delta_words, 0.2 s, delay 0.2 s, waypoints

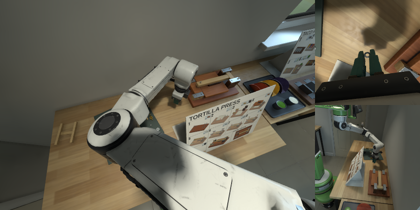R 113 533 300, 0 100 0, 48 0 88, 15. Base. Head -17 63. Camera 618, 0 89 45, 100 0 0

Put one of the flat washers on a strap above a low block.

R right 53 up 5 away 15 cw 19 close 10 B500500500 E500500
